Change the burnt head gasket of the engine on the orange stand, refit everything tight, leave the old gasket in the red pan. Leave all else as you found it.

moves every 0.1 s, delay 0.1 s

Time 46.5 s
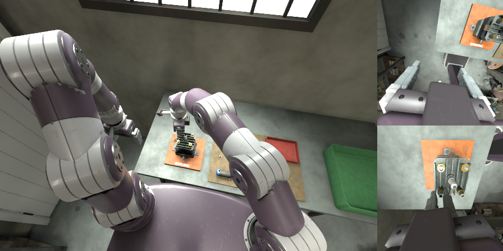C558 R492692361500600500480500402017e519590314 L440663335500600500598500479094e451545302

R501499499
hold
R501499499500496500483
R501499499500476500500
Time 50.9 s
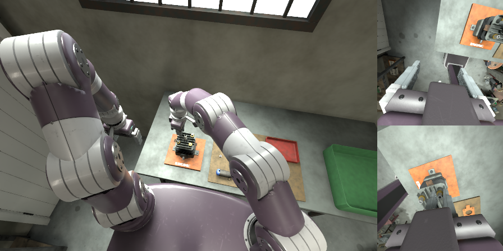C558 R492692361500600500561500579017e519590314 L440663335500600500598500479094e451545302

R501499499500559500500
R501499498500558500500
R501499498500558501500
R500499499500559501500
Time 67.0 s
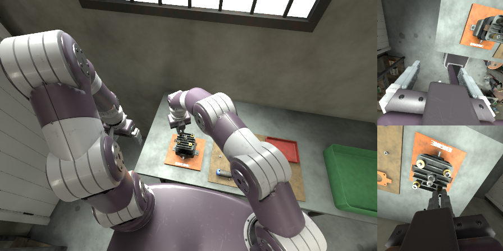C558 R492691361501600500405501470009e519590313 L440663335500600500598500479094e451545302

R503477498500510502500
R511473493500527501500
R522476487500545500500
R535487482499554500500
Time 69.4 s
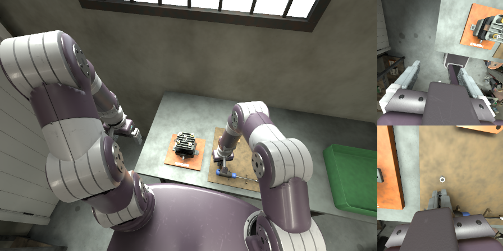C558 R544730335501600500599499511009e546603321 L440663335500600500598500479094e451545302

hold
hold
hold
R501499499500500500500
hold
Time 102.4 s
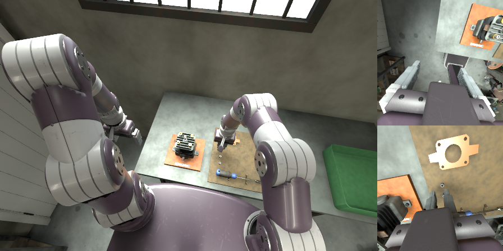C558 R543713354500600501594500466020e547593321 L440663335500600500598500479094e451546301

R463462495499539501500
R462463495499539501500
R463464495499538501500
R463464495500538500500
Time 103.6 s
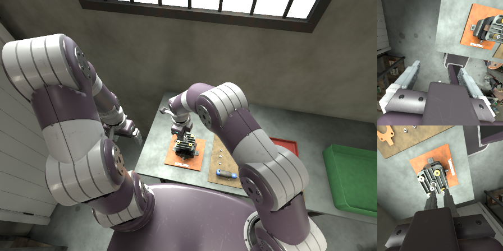C558 R492684349501600500451501413020e518577307 L440663335500600500598500479094e452546302

R494528498500520501500
R500521499
R501510499
hold
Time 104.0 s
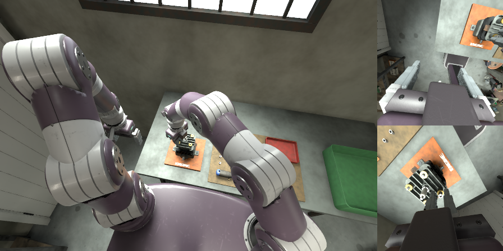C558 R490693349501600500436500423020e516584309 L440663335500600500598500479094e451546301

hold
hold
R501500499500475501480
R501500499500451501500
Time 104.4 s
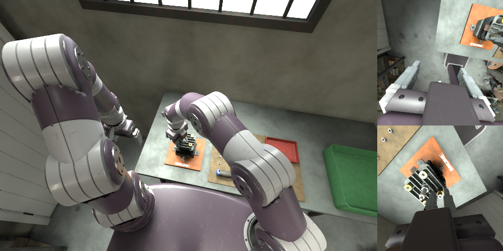C558 R490693349500600500448500414010e516584309 L440663335500600500598500479094e451546302

R501499499500442500500
R501499499501441500500
R501499499501440500500
R501499499500440500500
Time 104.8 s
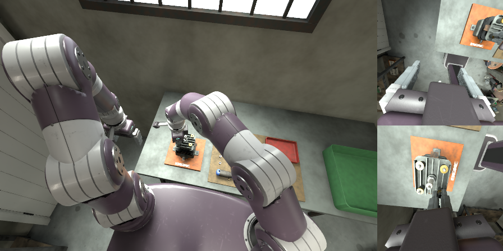C558 R490693349500600501533501406009e516584309 L440663335500600500598500479094e451546302

R501499499500441500500
R501499499500441500500
R501499499500441500500
R501499499500441500500
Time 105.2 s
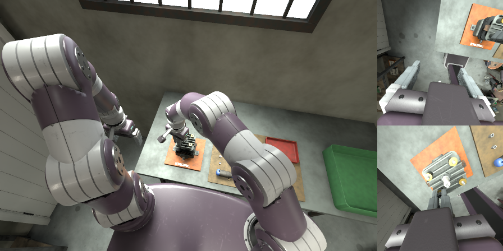C558 R490693349500600500594500466009e516584309 L440663335500600500598500479094e451546302

R501499499500441500500
R501499499500441500500
R501499499500440500500
R501499499500440500500
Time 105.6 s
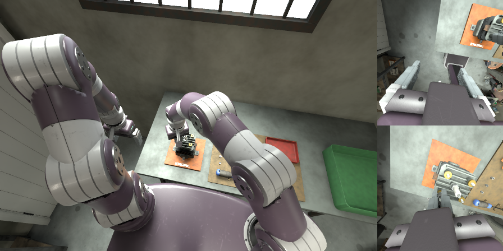C558 R490693349500600500586501552009e516584309 L440663335500600500598500479094e451546302

R500499499500441500500
R500499499500441500500
R500499499501441500500
R501499499501441500500
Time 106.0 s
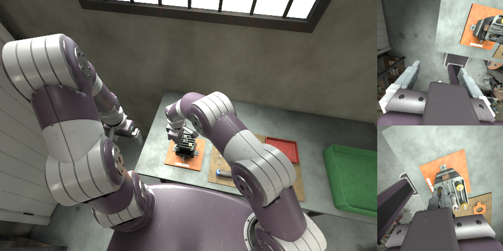C558 R489693349500600500503500600009e516584309 L440663335500600500598500479094e451546302

R501499499500441500500
R501499499500441500500
R501499499500440500500
R501499499500440500500
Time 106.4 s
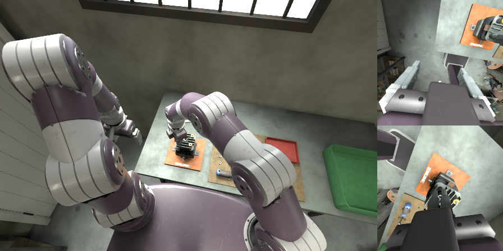C558 R490693349500600499431501573009e516584309 L440663335500600500598500479094e451546302

R500499499500441500500
R500499499500441500500
R500499499500441500500
R500499499500445500500
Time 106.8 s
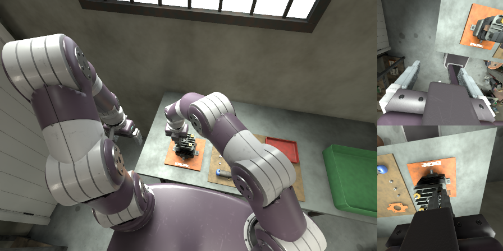C558 R489693349501600500401501483009e516584309 L440663335500600500598500479094e451546302

R500499499500465500500
R500499499500487501500
hold
hold
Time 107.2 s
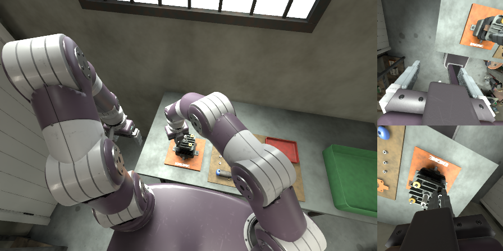C558 R489693349500600499407500463009e516584309 L440663335500600500598500479094e451546302

R500499499501525500510
R500499499501549500508
R501500498500558500500
R502499498500558500500
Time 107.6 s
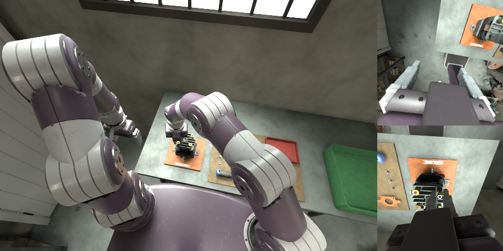C558 R489693349500600500402500519017e516584309 L440663335500600500598500479094e451546302

R502499499500558500500
R501499499500558500500
R500499499500558500500
R500499499500558500500
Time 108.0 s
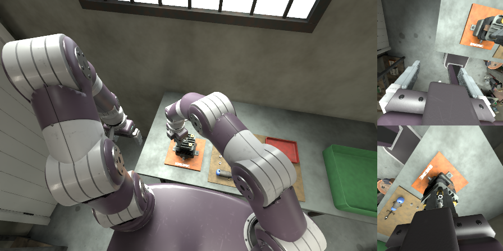C558 R489693349500600500451501587017e516584309 L440663335500600500598500479094e451546301

R501499499500558500500
R501499498500558500500
R501499498500558500500
R501499499500558500500
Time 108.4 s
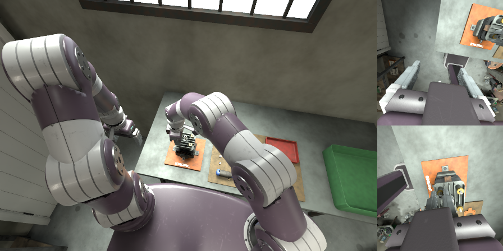C558 R489693349500600499535500594017e516584309 L440663335500600500598500479094e451546301

R501499499500558500500
R500499499500558501500
R500499499500559501500
R501499499500559500500
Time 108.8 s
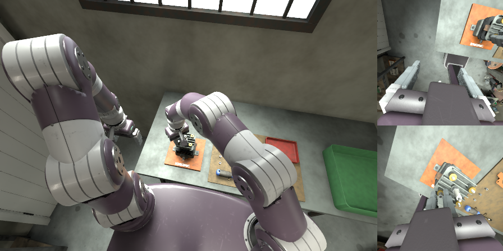C558 R489693349499600500594501533017e516584309 L440663335500600500598500479094e451546301

R501499499500558500500
R501499499500557500500
R501499499500559500500
R500499499500558500500
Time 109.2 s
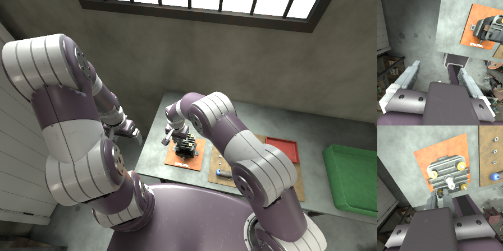C558 R490693349500600500586500449017e516584309 L440663335500600500598500479094e451546302

R500499499500558500500
R501499499501558500500
R501499498501558500500
R501499498500554500500
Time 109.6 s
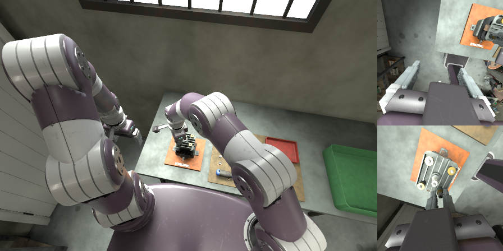C558 R489693349500600500516500401017e516584308 L440663335500600500598500479094e451546301

R501499499500534500500
R501499499500513500500
hold
hold
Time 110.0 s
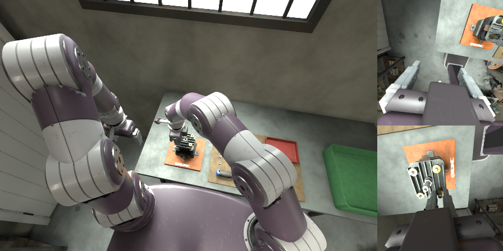C558 R489693349501600500485500401017e516584309 L440663335500600500598500479094e451546301

R501499499501475501483
R501499499501451501500
R500499499500442500500
R500499499500442499500
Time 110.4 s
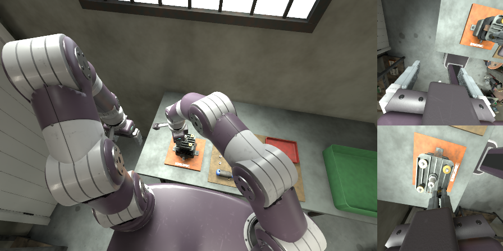C558 R489693349500600500541500409009e516584308 L440663335500600500598500479094e451546301

R500499499500442500500
R500499499500441500500
R500499499500442500500
R500499499500442500500
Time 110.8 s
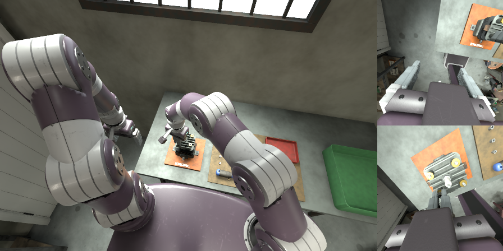C558 R489693349500600500596500473009e516584309 L440663335500600500598500479094e451546302

R500499499500442500500
R500499499500442500500
R500499499500441500500
R500499499500441500500
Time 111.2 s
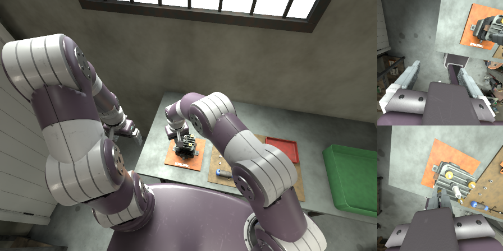C558 R489693349500600500575500566009e516584309 L440663335500600500598500479094e451546302

R500499499500442500500
R500499499500442500500
R500499499500442500500
R500499499500443500500
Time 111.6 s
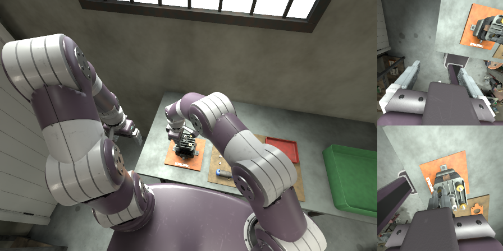C558 R489693349500600499509501600009e516584309 L440663335500600500598500479094e451546302

R500499499500442500500
R500499499500442500500
R500499499500441500500
R500499499500442501500
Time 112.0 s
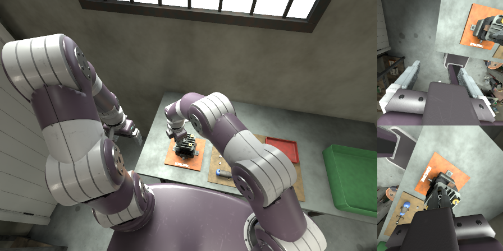C558 R489693349501600499430501571009e516585309 L440663335500600500598500479094e451546302

R500499499500442501500
R500499499501442500500
R500499499501442500500
R500499499500446500500
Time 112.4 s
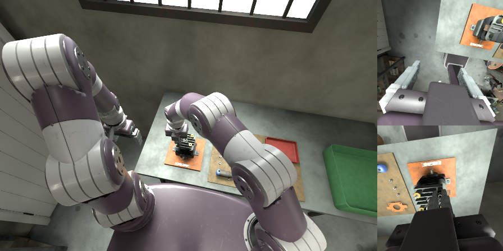C558 R489693349501600500400501492009e516584308 L440663335500600500598500479094e451546302

R500499499500466500500
R500499499500487501500
hold
hold
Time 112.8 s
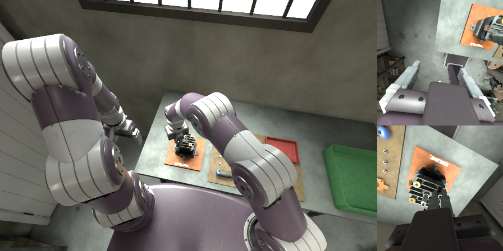C558 R489693349500600500407500462009e516584308 L440663335500600500598500479094e451546302

R500499499500525500510
R500499499500549500508
R500499498500558500500
R501499498500559500500
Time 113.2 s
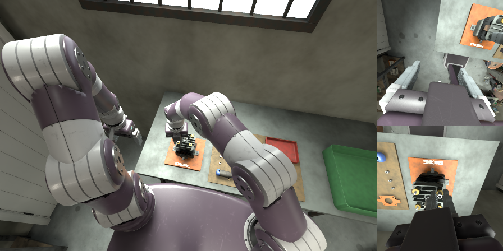C558 R489693349501600500402501518017e516584309 L440663335500600500598500479094e451546301

R502499499500558500500
R502499499500558500500
R501499499500558500500
R500499499500558500500
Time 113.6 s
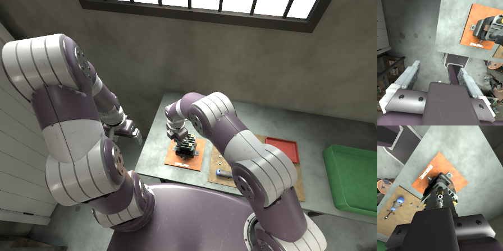C558 R489693349500600499451501587017e516584309 L440663335500600500598500479094e451546301

R500499499500558500500
R500499498500558500500
R501499498500559500500
R501499499500558500500
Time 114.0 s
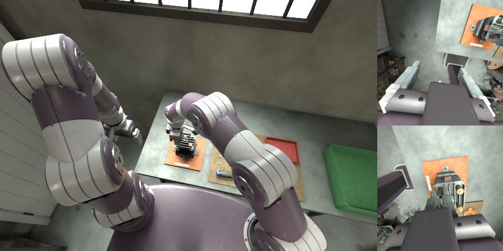C558 R489693349500600500535500594017e516584308 L440663335500600500598500479094e451546301

R501500499500558500500
R501500499500558500500
R501499499500558500500
R500499499500558500500
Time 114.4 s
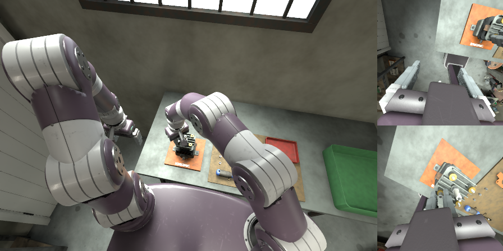C558 R489693349500600500597500523017e516584308 L440663335500600500598500479094e451546301

R500499499500559501500
R501499499500559501500
R501499499500558500500
R501499499500557500500
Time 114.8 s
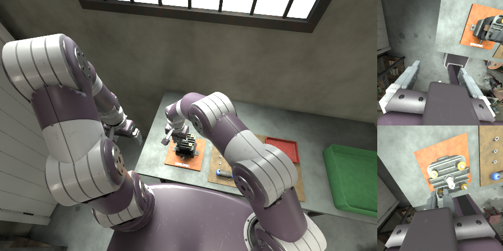C558 R489693349500600500586500449017e516584309 L440663335500600500598500479094e451546302

R501499499500557500500
R501499499500558500500
R500499498500559500500
R500499498501554500500
